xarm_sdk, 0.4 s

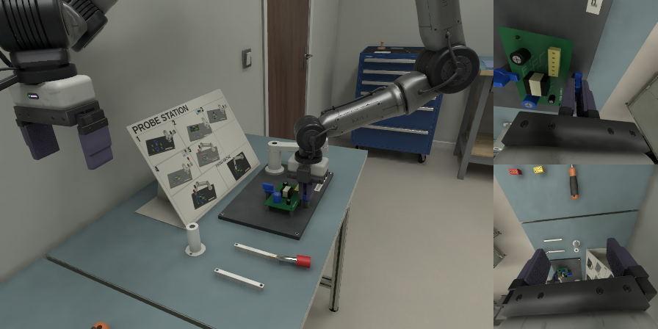R 562 -163 346, 0 0 -100, 0 -100 0, 94. L 104 84 58, 0 0 -100, 8 100 0, 8. Base. Camera 857 232 523, -83 -35 -44, -37 93 -4
right.set_servo_cartesian([562.4, -163.0, 345.5, 180.0, 0.0, 0.0])
right.set_gripper_position(850)
left.set_servo_cartesian([104.0, 83.7, 57.6, 180.0, -0.2, 175.5])
left.set_gripper_position(71)
base.move(0.0, 0.0, 0.0)

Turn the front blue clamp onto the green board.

right.set_servo_cartesian([562.4, -162.6, 345.5, 180.0, 0.0, 0.0])
left.set_servo_cartesian([103.9, 84.8, 57.7, 180.0, -0.2, 183.1])
left.set_gripper_position(0)
base.move(-0.1, 0.0, 0.0)
